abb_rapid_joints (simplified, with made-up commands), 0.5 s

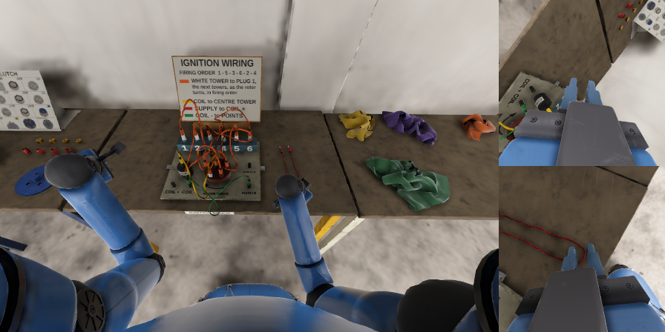R joints -18 2 120 -35 -105 56, 483 -218 50, 36 -47 -81, -79 -61 0, 22. L joints 31 17 139 -2 -110 95, 473 461 232, 59 39 -71, 55 45 70, 21. Torso joints 617. Base. Head 0 52. Camera 105 0 710, 62 0 -79, 0 -100 0
T_ROB_R: MoveAbsJ [-17.5,2.0,119.9,-35.0,-104.7,55.5], v10, fine, tool0;
T_ROB_R: g_MoveTo 21.8;
T_ROB_L: MoveAbsJ [31.3,16.5,138.6,-1.6,-110.4,95.3], v10, fine, tool0;
T_ROB_L: g_MoveTo 20.5;
Set_torso [617.4];
Set_base [0.0,0.0,0.0];
Set_head [0.1,52.0];

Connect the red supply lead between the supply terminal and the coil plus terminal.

T_ROB_R: MoveAbsJ [-17.3,6.9,121.7,-33.8,-109.8,49.1], v80, fine, tool0;
T_ROB_L: MoveAbsJ [21.9,27.0,143.4,1.0,-109.6,73.8], v300, fine, tool0;
Set_base [0.0,-0.1,0.0];
